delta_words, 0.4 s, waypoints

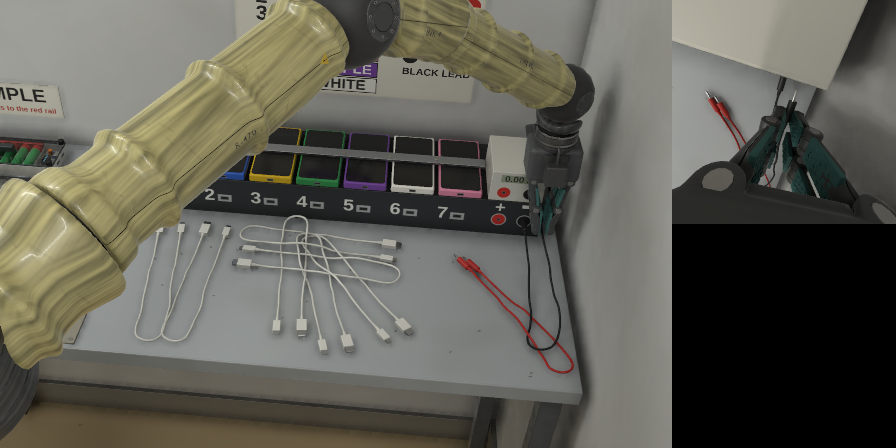R 365 881 1081, 4 100 -4, 100 -4 -8, 9. Base. Camera 974, 2 64 77, 100 -3 0

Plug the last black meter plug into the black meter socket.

R left 13 up 14 away 6 cw 1 tipleft 2 close 9 B500500500
